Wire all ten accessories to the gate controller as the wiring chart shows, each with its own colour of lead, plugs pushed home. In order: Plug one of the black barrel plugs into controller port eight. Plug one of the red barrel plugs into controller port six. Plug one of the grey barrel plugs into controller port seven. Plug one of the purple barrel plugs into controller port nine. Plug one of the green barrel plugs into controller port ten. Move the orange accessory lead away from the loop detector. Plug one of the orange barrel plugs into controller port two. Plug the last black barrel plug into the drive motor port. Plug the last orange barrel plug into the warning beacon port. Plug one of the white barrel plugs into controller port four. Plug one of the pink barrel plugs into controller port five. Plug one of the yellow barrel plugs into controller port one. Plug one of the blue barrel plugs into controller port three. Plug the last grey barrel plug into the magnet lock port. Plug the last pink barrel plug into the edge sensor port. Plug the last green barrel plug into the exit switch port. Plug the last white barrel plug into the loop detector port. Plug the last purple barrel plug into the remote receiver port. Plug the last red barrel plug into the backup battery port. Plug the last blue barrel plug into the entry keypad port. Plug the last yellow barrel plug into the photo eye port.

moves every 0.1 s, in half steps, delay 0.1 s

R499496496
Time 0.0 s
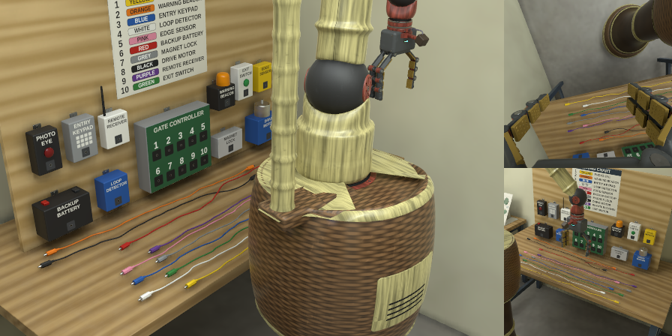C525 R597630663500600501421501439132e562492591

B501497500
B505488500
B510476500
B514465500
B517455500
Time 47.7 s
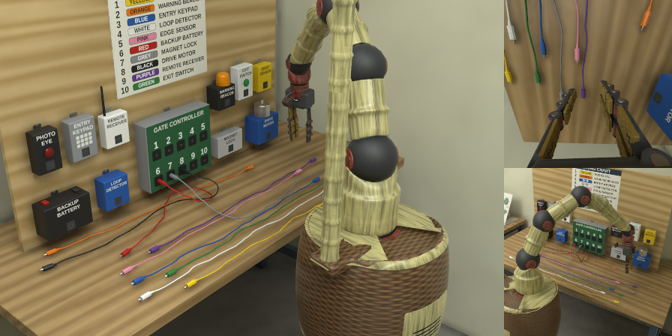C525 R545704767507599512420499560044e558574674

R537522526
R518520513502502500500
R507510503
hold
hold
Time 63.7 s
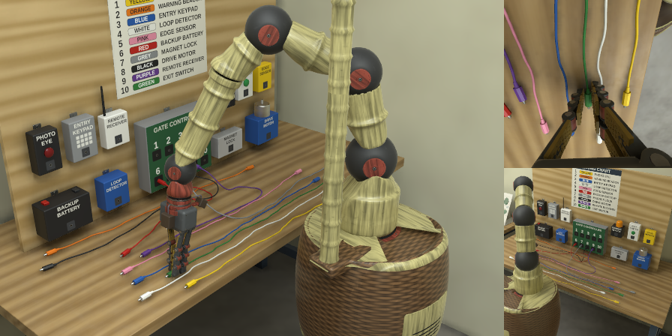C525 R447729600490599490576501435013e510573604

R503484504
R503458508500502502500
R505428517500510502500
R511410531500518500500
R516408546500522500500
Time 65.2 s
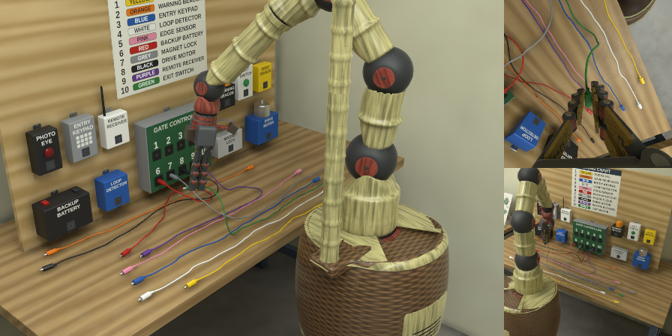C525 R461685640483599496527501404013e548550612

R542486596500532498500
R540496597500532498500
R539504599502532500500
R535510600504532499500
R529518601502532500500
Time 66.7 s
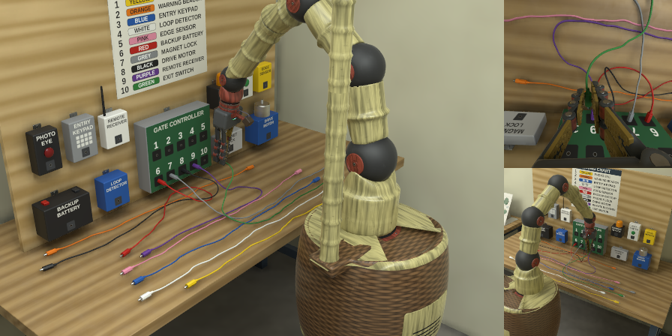C525 R474703718485598511442500419013e534566649

R475534555502508502500
R478524540
R486514525
R496504511
R500498502
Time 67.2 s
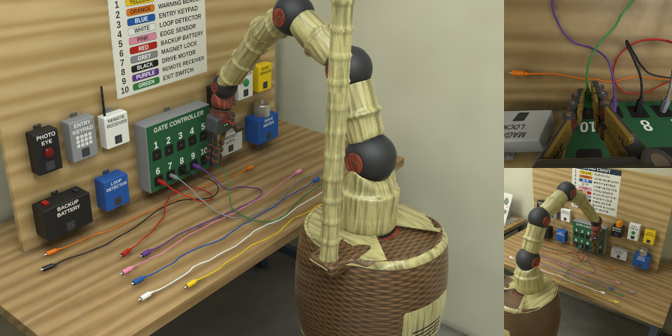C525 R467712732485598512436500423013e527576660

hold
hold
hold
R500498502
R499496504
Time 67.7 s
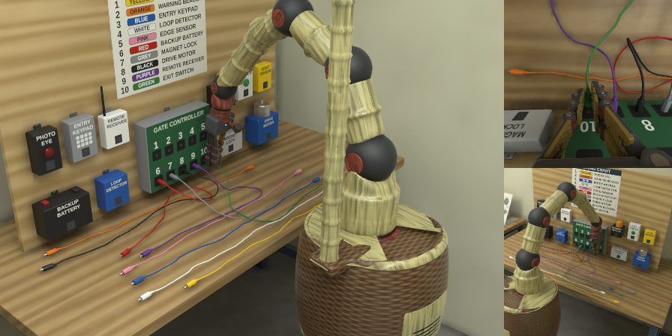C525 R467713732485598513436500423013e527576660

R497496507
R495496507
R495496505
R495496505
R495494505
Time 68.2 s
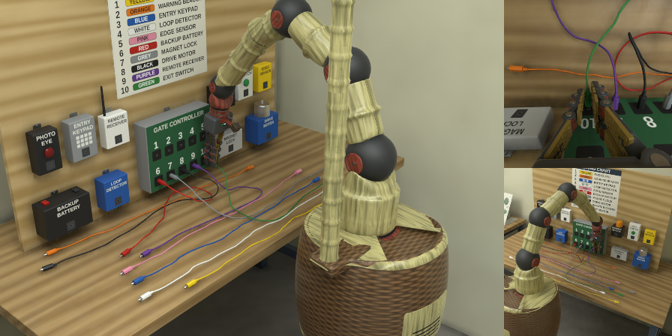C525 R465713734485598513436500423013e526577661

R493494507500500500500
R491492510
R489492510
R488492512
R486492514
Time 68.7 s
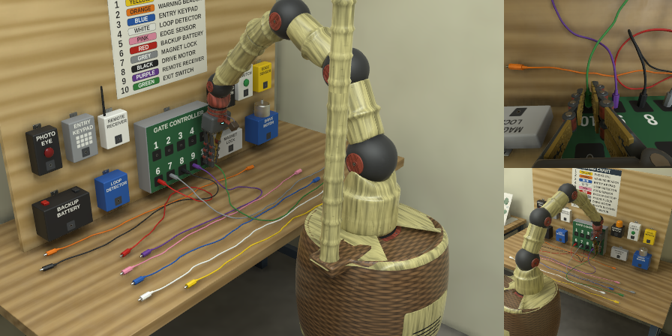C525 R464713734486598511436500423013e525579662

hold
hold
R495494505
R498496502
R502496500
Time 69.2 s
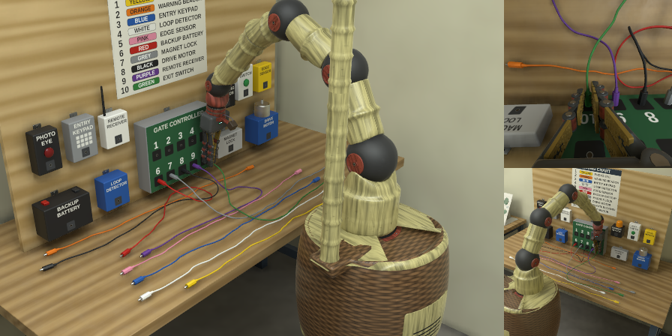C525 R463712735487598511436500423012e524580663

R506496497
R506496497
R506496497
hold
hold
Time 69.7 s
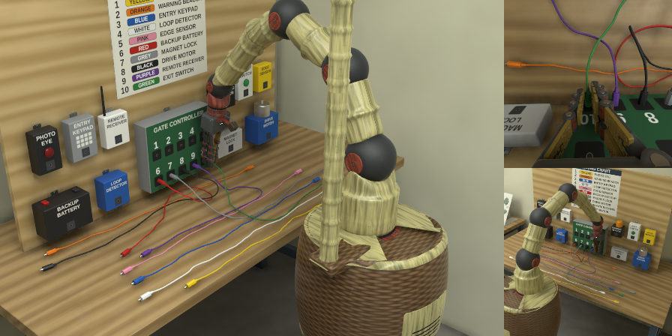C525 R464713735485598513436500423012e525578662

R506496497500500500510
hold
hold
hold
hold
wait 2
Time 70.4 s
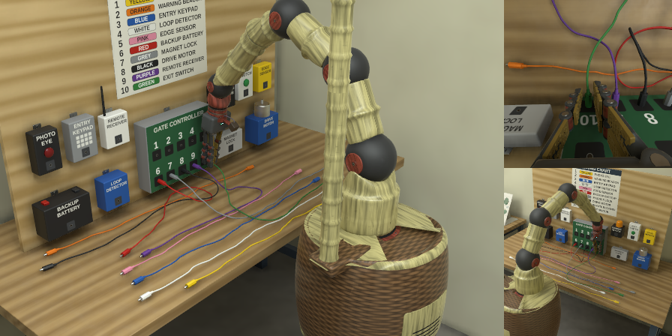C525 R464712735485598513436500423023e525578662

hold
R509488490500498500500
R520472474500494500500
R522460450500488498500
R514456427499476496500
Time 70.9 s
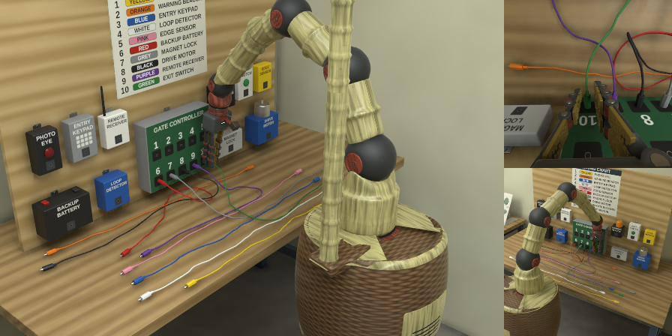C525 R466710732485598512437500422023e527576659

R502462413499468496500
R487472411499466494500
R474480413499464494500
R466484414499462494500
R460486415499464494500
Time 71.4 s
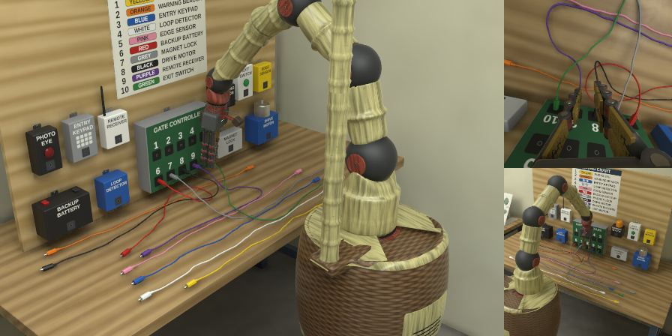C525 R464702710486599509461503408023e530566646

R456490416501464494500
R452490421501464496500
R449492423499464496500
R445494426501464496500
R442496429501464496500
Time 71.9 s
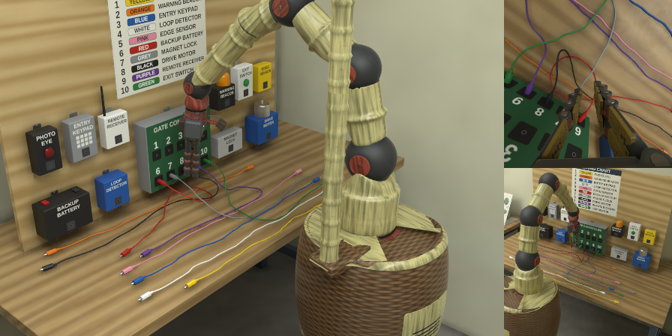C525 R451700688490599506495506400023e524565636

R440496429502464498500
R438498433502464498500
R435500436502464498500
R431502438502464498500
R428504443504464497500
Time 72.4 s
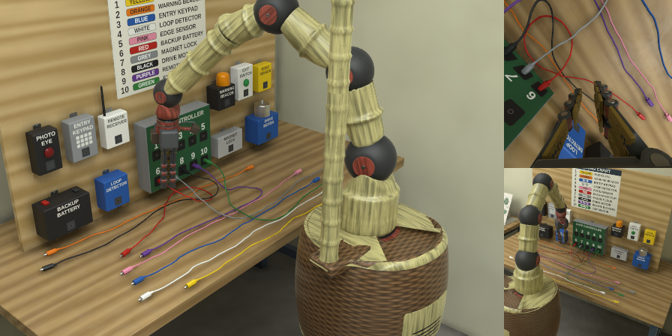C525 R432700669492599506529508405023e514568629

R425504450504464499500
R422506454504464499500
R418510459504464499500
R420514469504470499500
R425520478502478500500
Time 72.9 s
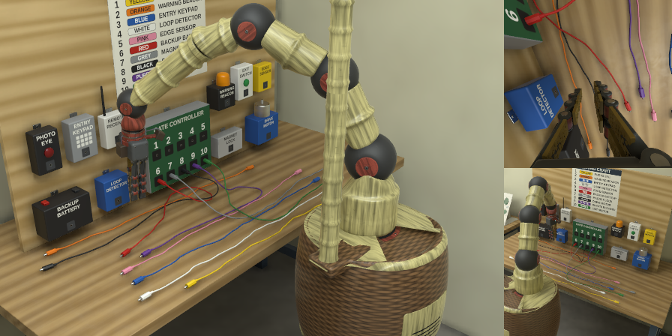C525 R410703656493599508560510420023e500577624

R440520490500486502500
R460522501
R478514504
R494504503
hold
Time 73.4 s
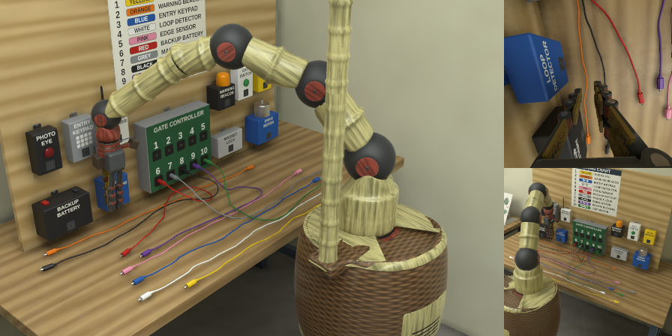C525 R395709654493599508568510428023e489587624

R504496499
hold
R502510502500498500496
R505530507498494498500
R508550509497490496500
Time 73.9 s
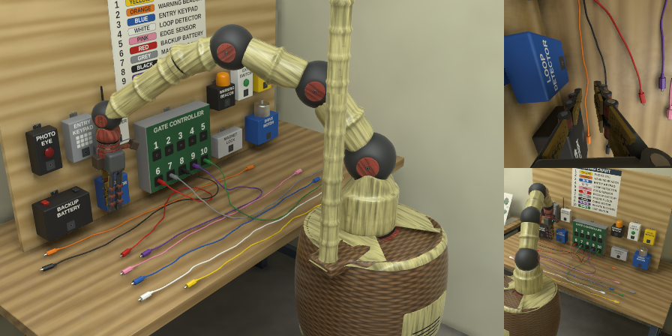C525 R395710654492599508569511428023e489588624

R504560510497490496500
R503562506498492498500
R503552504
R502536502
R504522499
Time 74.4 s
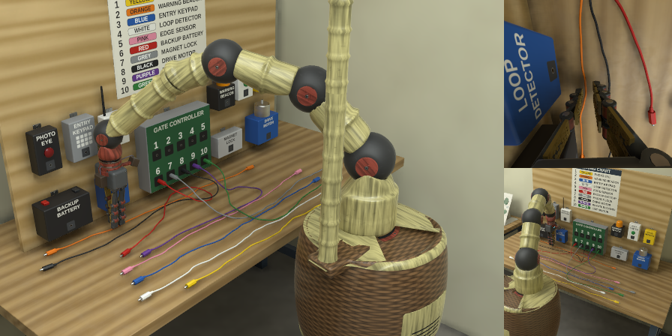C525 R395726656495600505574507433019e484598628

R502510500
R502502500
hold
hold
R502500500500500500481
hold
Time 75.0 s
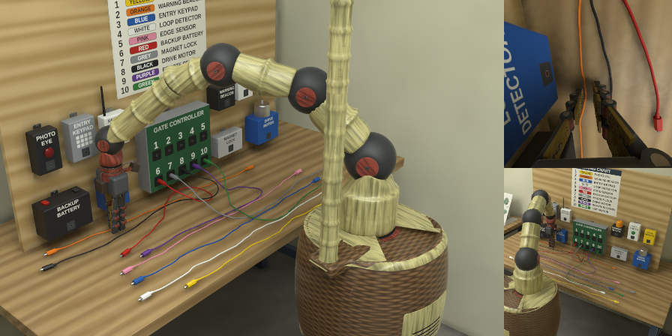C525 R395730656494600505574508433019e483600628

hold
hold
hold
hold
hold
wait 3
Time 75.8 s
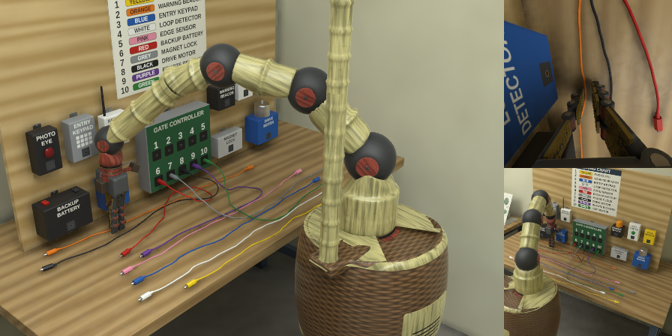C525 R395730656494600505574507433011e482600628

hold
hold
hold
hold
R510490496
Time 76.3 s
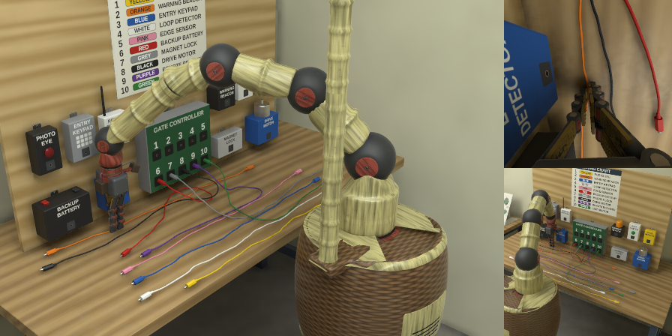C525 R395730656494600505574508433002e483600628

R518480489
R533472478
R551470467
R569476462498500498500
R581482464495500495500
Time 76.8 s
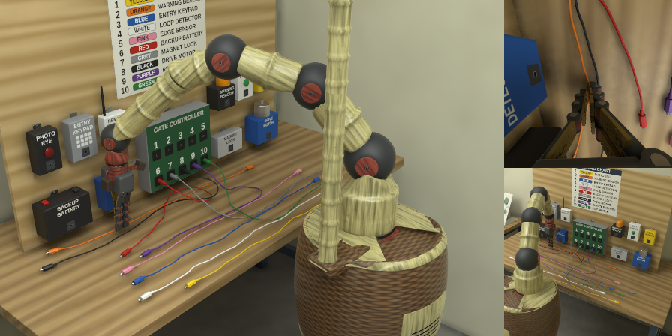C525 R402726651494600505574508433002e487592625

R586490470495500493500
R587494476495500493500
R580496483
R569498489497500494500
R556500493
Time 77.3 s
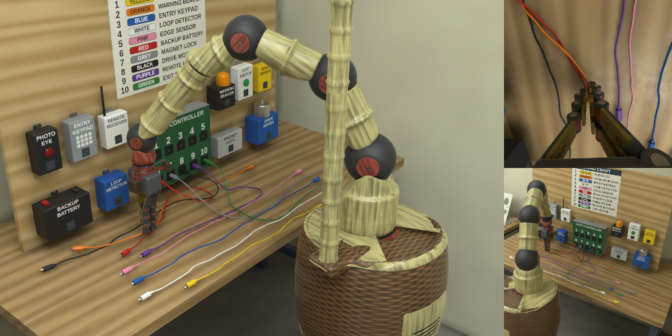C525 R424724644497600502574503433002e498581622

R538498498
R524498500
hold
hold
hold
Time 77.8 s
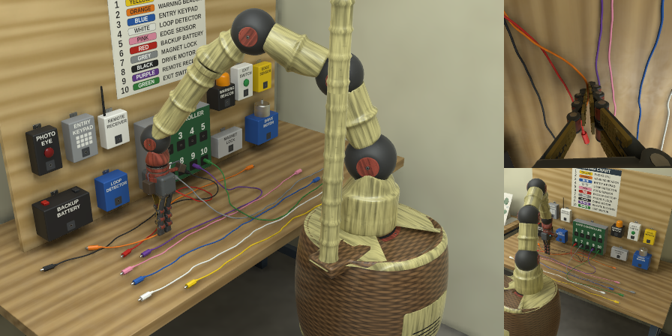C525 R433725643499600501574501433002e502578622

hold
hold
R504494499
hold
hold
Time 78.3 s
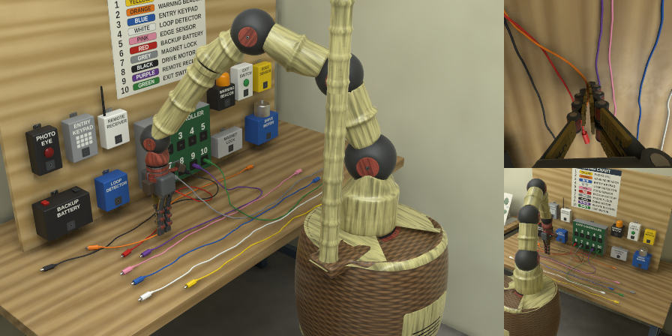C525 R433724643499600501574501433002e502578622

hold
hold
hold
R502506502500504500500
R500516502500508500500
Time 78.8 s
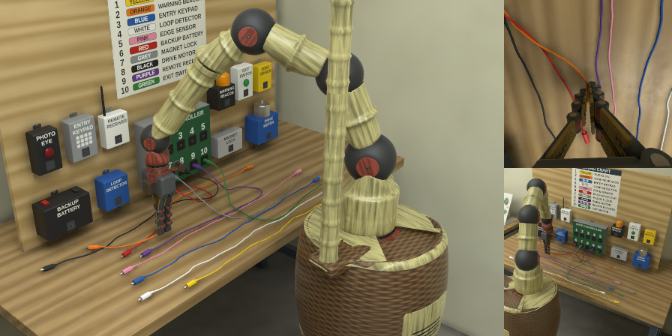C525 R433724642499600501574501433002e502578622

R501518504500508500500
R503512504500506502521
R504504501
hold
hold
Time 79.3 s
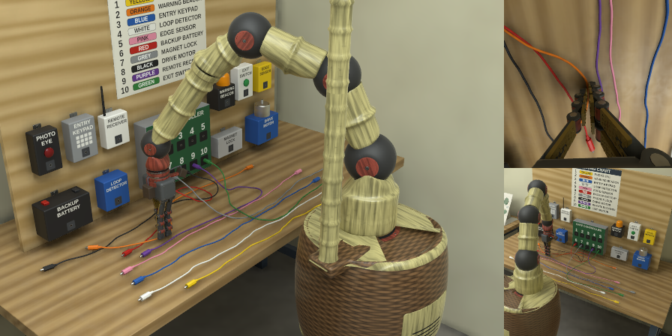C525 R433729643499600501570501429004e500580623

hold
hold
R500492500
R498472498498506500500
R493448497496512501521
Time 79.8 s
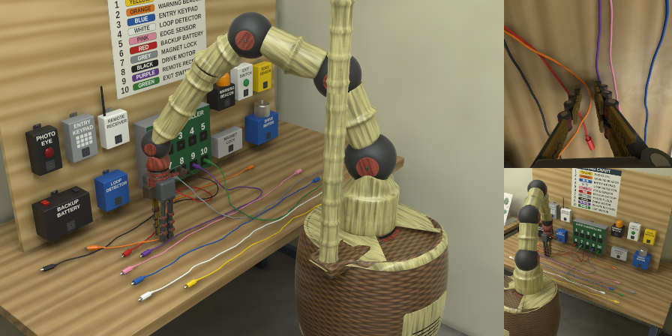C525 R433728643499600501570501429023e500580623

R480434491494522501500
R461436486494530499500
R440450481492532499500
R426468480492534501500
R421480477492534503500
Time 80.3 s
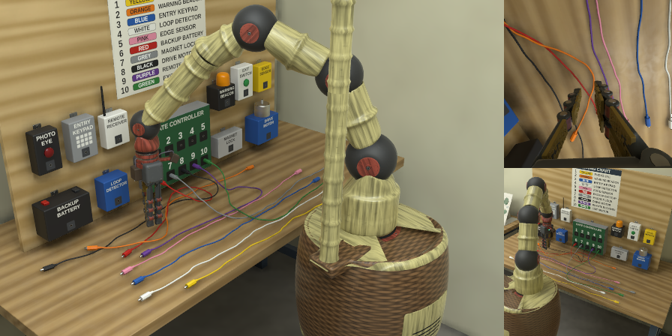C525 R424714641498600496553497416027e502576622

R421486477492534503500
R421488477493534505500
R423488476493532505500
R432488479495528505500
R438488482497524505500
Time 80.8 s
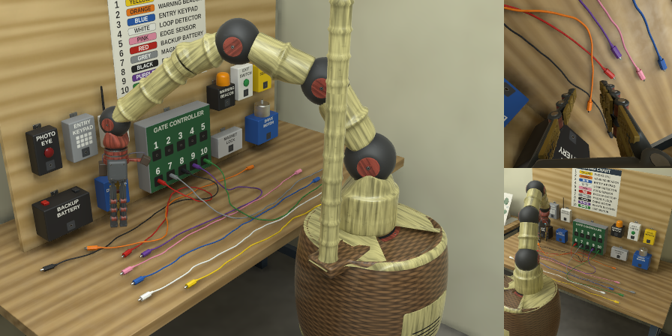C525 R401711635494599490524492403044e492584621

R453490485497516505500
R468490489
R485492494
hold
hold
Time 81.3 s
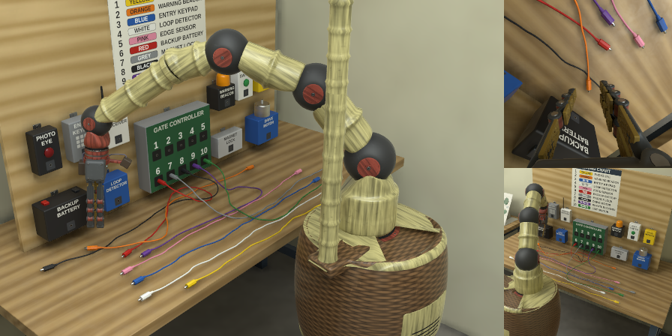C525 R389709631490599489512490401044e487589619

hold
hold
R499518494503500495475
R496540488508500489500
R496558487510500486500
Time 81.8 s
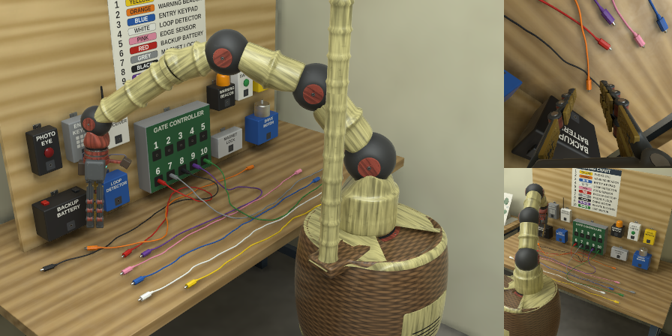C525 R389710631491599490512491401044e486590619

R498560488508498489500
R503556493
R503542495
R504526497
R504516497
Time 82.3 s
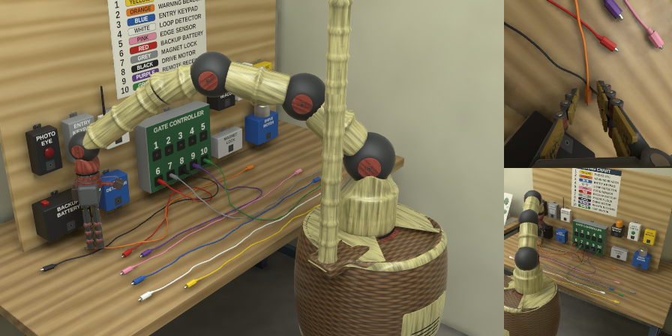C525 R388726628500600495513495401029e478603617

R504508499
hold
hold
R502496500
hold
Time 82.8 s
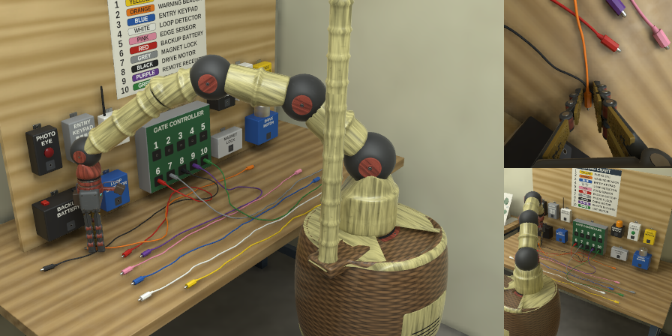C525 R388729628500600495513495401019e477604617

hold
R502494502500500500481
hold
hold
hold
hold
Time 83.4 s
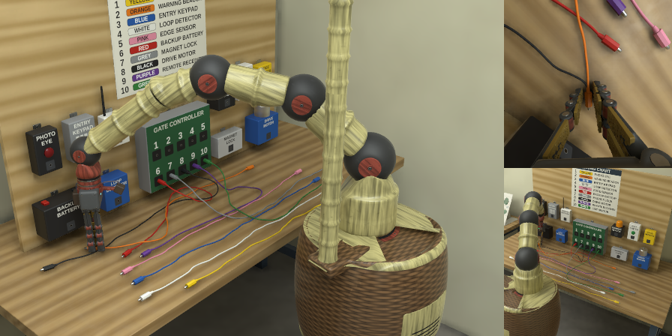C525 R388729629500600495513495401019e477604617

hold
hold
hold
R504492499
R507470503500502502500
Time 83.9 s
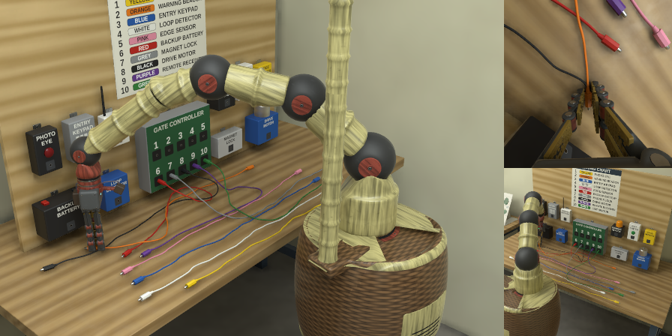C525 R388729628500600495513495401013e477604617

R512446512500506502500
R525428530502514500500
R540428546502520500500
R552438560500524500500
R560452569500524500500
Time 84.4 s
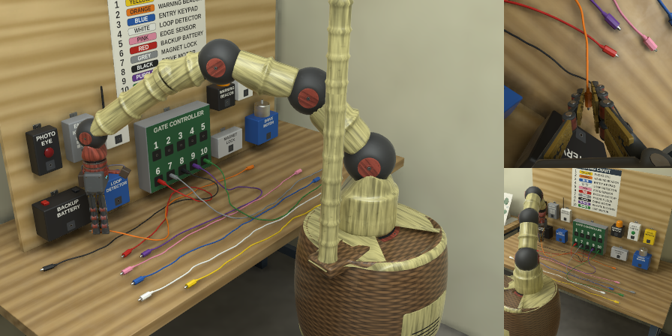C525 R393716634498600496503496400012e484593619

R563460573502524500500
R563462573504526499500
R565462572502526500500
R565464572502526500500
R565464574502526498500
